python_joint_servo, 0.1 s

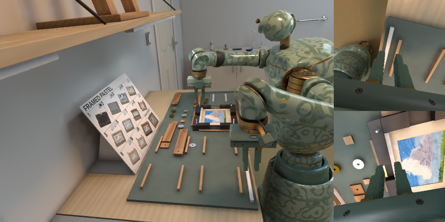R joints 108 3 -77 82 -136 128 124, 509 46 95, 2 1 -100, -100 -1 -2, 19. L joints 111 105 -76 105 150 -142 -34, 331 576 107, -1 -1 -100, 100 -1 -1, 17. Torso joints 191. Base. Camera 414 1149 531, 22 -89 -40, -98 -19 -10
right.servo_j([1.883, 0.049, -1.345, 1.440, -2.370, 2.234, 2.158])
right.gripper.move(0.019)
left.servo_j([1.945, 1.833, -1.328, 1.833, 2.615, -2.479, -0.602])
left.gripper.move(0.017)
torso.move(0.191)
base.move(0.000, 0.000, 0.000)

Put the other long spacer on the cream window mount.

right.servo_j([1.895, 0.204, -1.343, 1.560, -2.340, 2.248, 2.112])
